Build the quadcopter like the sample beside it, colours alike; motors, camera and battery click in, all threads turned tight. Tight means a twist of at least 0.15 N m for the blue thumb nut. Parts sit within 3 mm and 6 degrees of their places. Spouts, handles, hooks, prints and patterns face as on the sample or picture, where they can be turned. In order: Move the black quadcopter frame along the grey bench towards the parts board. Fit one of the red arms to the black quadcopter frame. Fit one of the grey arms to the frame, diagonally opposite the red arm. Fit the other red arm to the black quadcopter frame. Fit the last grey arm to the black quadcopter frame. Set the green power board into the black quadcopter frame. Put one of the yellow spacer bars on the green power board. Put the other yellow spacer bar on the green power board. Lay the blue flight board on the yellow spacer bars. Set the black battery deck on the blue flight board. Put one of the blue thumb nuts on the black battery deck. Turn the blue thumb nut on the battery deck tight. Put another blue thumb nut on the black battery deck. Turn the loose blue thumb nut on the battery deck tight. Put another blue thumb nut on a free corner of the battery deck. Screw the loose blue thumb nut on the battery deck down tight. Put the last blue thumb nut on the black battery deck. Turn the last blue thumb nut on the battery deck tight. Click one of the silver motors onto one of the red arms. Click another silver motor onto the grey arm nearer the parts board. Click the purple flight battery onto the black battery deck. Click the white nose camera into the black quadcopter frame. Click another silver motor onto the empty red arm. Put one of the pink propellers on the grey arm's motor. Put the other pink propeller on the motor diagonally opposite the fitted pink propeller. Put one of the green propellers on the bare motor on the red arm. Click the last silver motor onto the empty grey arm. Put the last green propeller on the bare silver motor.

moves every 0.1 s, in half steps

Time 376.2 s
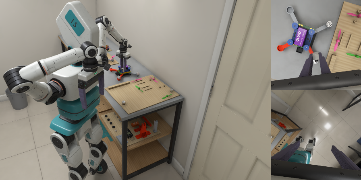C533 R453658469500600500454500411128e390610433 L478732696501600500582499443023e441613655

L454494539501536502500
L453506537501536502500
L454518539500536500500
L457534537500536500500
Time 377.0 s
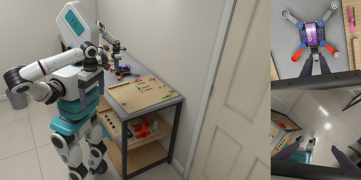C533 R453658469500600500454500411128e390610433 L461741710500600499547499411023e428625663

L493508507
hold
L500500500503500501500
hold
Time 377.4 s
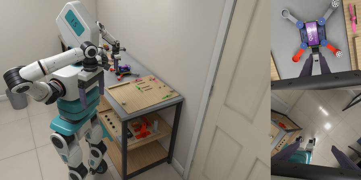C533 R453658469500600500454500411128e390610433 L460742711500600500545500411023e428626663

L500500500500500500500
L500500500
hold
L503500501
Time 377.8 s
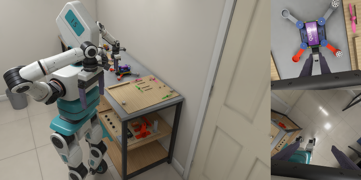C533 R453658469500600500454500411128e390610433 L460742711500600500545500411023e428626663

L507504503
L513508505
L512512506
L508514504
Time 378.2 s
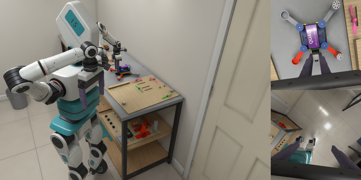C533 R453658469500600500454500411128e390610433 L462743712500600500545500411023e430628664

L503514501
L500514500
L498516501
L498516501e496512505
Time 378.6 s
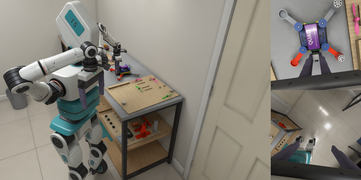C533 R453658469500600500454500411128e390610433 L462747712500600500545500411023e431630665

L500518500
L502522499
L500520500
L500528500
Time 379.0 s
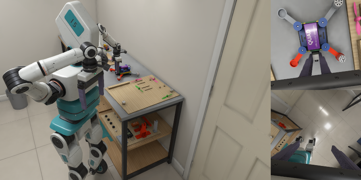C533 R453658469500600500454500411128e390609433 L462748712500600500546500411023e430631666

L501532502
L503534501
L503534501
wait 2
L503526501
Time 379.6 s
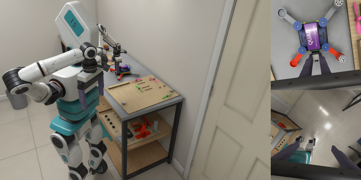C533 R453659468500600500454501411128e390610433 L462748712500600500546500411023e431632666

L503518501
L503510501
L503502501
L503498501
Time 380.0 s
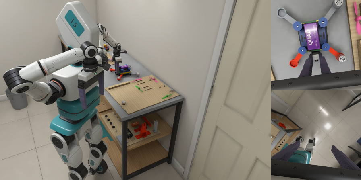C533 R453658469500600500454500411128e390610433 L462748712500600500546500411023e430631666

L501496502
hold
L500496500
hold
hold
L500498500
L500500500
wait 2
L500500500499500498518
hold
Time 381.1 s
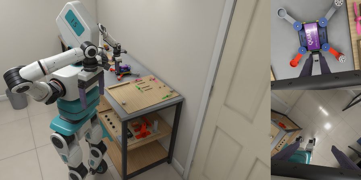C533 R453658469500600500454500411128e390610433 L463748712500600500546500411023e430631666

hold
hold
hold
L499500498500500500500
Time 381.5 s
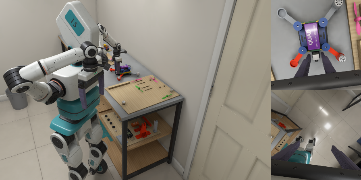C533 R453658469500600500454500411128e390610433 L463748712500600500545500411041e430631666

hold
hold
hold
L500490500
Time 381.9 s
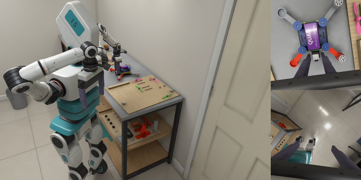C533 R453658469500600500454500411128e390610433 L462748712500600500545500411041e430631666

L502474499
L502450499
L505432497500504500500
L521436488500516500500
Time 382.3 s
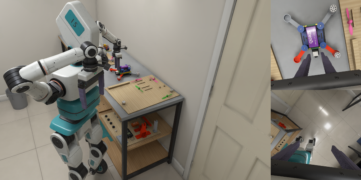C533 R453658469500600500454500411128e390610433 L463738712500600500544500410041e428625662

L537452477498526501500
L548474471498534501500
L552490469499538503500
L552500469499538503500
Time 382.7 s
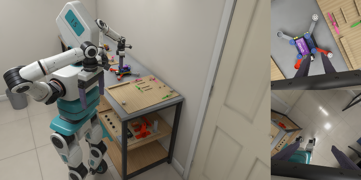C533 R453658469500600500454500411128e390610433 L474731705498600500518500402041e431621660

L553502468498538501500
L553504468498538501500
L552504469499538503500e521510510
L553504471499538503500
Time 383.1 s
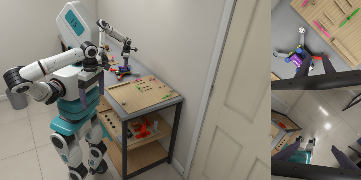C533 R453658469500600500454500411128e390609433 L485732698496600500489500401041e436622662

L554506470500538500500
L553506468501536502500
L552504469501536502500
L552504469501538502500
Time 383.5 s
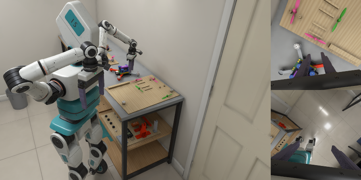C533 R453658469500600500454500411128e390609433 L497733692495600502462500408041e442624663

L553504471501538502500
L554506470501538502500
L554506470500538500500
L554504470501538502500
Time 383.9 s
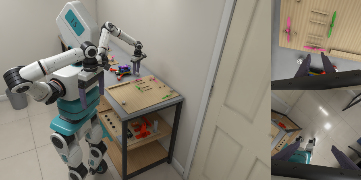C533 R453658469500600500454500411128e390609433 L509734685495600504436500423041e450627665

L554504470501538502500
L554506470501538502500
L553506471501538502500
L553504471500538500500
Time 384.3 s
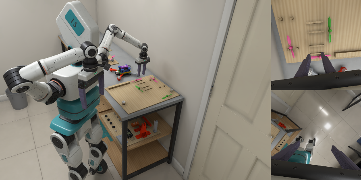C533 R453658469500600500454500411128e390609433 L521735678495600507417499444041e458631666

L554504470502538499500
L554504470503536501500
L554506470503536501500
L554506470503538501500
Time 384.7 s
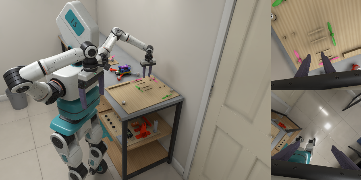C533 R453658469500600500454500411128e390609433 L533736672497599509405500470041e465637666

L554504470502538499500
L554504470502538499500
L554506470502538499500
L554506470503538501500
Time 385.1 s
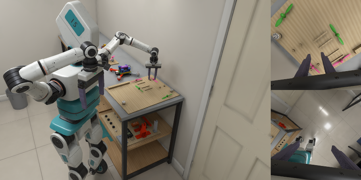C533 R453658469500600500454500411128e390609433 L545737665500599511400500499041e473646666

L554504470503538501500
L556504469502538499500
L556504469502538499500
L554506470503538498500
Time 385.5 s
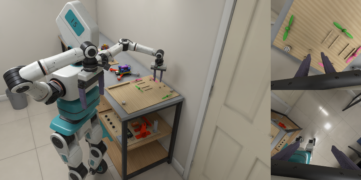C533 R453658469500600500454500411128e390609433 L557738658503599512404500528041e480659664

L556506469503536498500
L556504469503536498500
L556504469502538499500
L556504469502538499500
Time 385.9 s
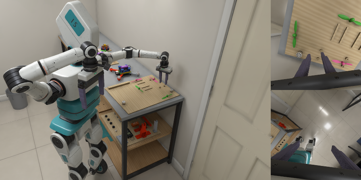C533 R453658469500600500454500411128e390609433 L569739651507599512416500553041e489674658

L556506469503538498500
L556506469502538496500
L554504470502538496500
L545502474503532498500
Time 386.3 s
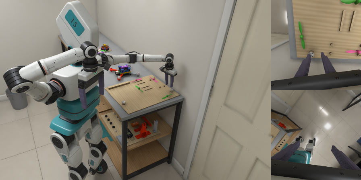C533 R453658469500600500454500411128e390609433 L581740645512599510434500575041e497681649

L532502480502524499500
L521502488501514497500
L513502494501508497500
hold
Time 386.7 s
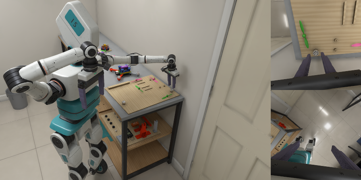C533 R453658469500600500454500411128e390609433 L585740642514599510442500581041e501682645

L502500499500500500500
hold
hold
L501508502
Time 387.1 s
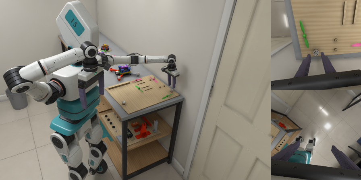C533 R453658469500600500454500411128e390609433 L585740642514599510442500581041e501682645

L502518503
L504530502
L504538502
L504534502
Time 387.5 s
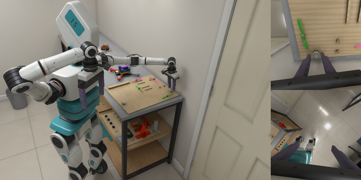C533 R453658469500600500454500411128e390609433 L585747643514599510442500581041e501684644

L502524503500498500500
L502514503
L503510501
hold
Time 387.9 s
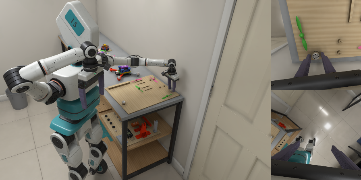C533 R453658469500600500454500411128e390609433 L586750643514599510441500581041e502685643

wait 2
L500500500500500500460
hold
L500500500
hold
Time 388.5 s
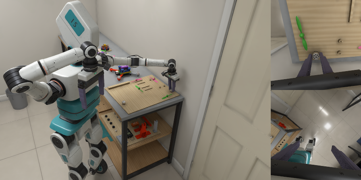C533 R453658469500600500454500411128e390609433 L586750643514599510441500581027e502685642

hold
hold
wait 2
L498488501
L493478505
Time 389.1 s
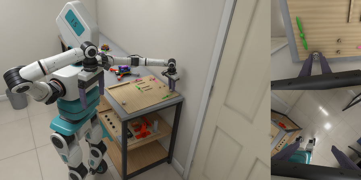C533 R453658469500600500454500411128e390609433 L586749643514599510441500581026e502685643

L475470517500494500500
L454468532500488500500
L433474547500484500500
L417482555498482501500
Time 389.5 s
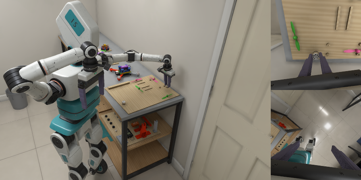C533 R453658469500600500454500411128e390609433 L577743650514598512435500576026e493679654

L412484559498480501500
L411484557498480501500
L411484557498480501500e436366530
L409484558498478501500
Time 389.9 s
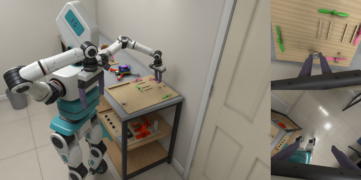C533 R453658469500600500454500411128e390610433 L558740662512598513425500566026e478654665

L408484561498476501500
L408484561499478503500
L410484560499480503500
L410486560498480501500
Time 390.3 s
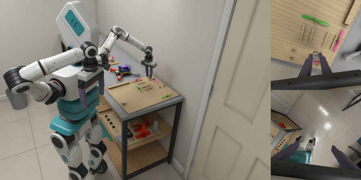C533 R453658469500600500454500411128e390610433 L538737675509599515415500552026e465635665

L410486560498478501500
L412486559501478502500
L412484559501480502500
L412484559501480502500
